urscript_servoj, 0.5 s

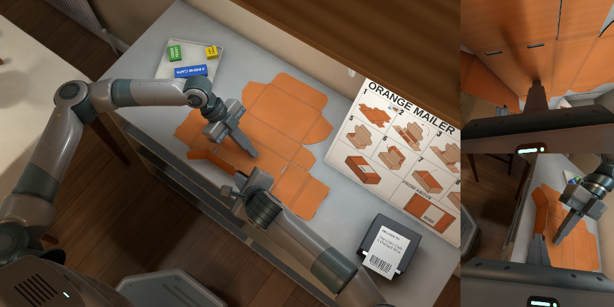R joints 88 42 -89 126 -108 53 -9, 558 -22 62, 30 58 -76, 93 2 38, 0. L joints 79 32 -80 91 104 -60 -37, 655 2 20, 1 -65 -76, 100 1 0, 0. Torso joints 550. Base. Camera 263 -349 1263, 26 30 -92, 60 -80 -9
servoj([1.5399, 0.7351, -1.5515, 2.1976, -1.8900, 0.9300, -0.1535]) # right
rq_move(255) # right
servoj([1.3741, 0.5535, -1.3908, 1.5836, 1.8091, -1.0516, -0.6505]) # left
rq_move(255) # left
set_torso([0.550])
set_base([0.000, 0.000, 0.0000])

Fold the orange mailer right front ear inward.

servoj([1.5752, 0.8610, -1.5834, 2.2966, -1.6495, 1.0006, -0.1912]) # right
rq_move(140) # right
servoj([1.3750, 0.5493, -1.4107, 1.5787, 1.8028, -1.0424, -0.6505]) # left
set_base([0.000, 0.000, 0.0003])
